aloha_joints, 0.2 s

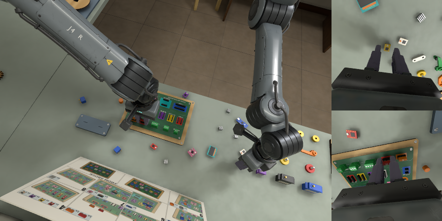R joints 59 12 -116 84 -54 -27 -19, 321 -49 43, 0 0 -100, 0 -100 0, 18. L joints -8 -5 10 92 27 -82 15, 356 313 41, 0 0 -100, -79 61 0, 30. Torso joints 625. Base. Camera 595 62 703, -45 -6 -89, -29 95 8
[-0.143, -0.092, 0.174, 1.597, 0.463, -1.429, 0.268, 0.32, 1.032, 0.218, -2.026, 1.474, -0.947, -0.471, -0.338, 0.19, 0.625, 0.000, 0.000, 0.000]

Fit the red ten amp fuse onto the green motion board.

[-0.144, -0.092, 0.174, 1.598, 0.463, -1.429, 0.268, 0.32, 1.023, 0.215, -2.031, 1.463, -0.935, -0.472, -0.348, 0.00, 0.625, 0.000, 0.000, 0.000]
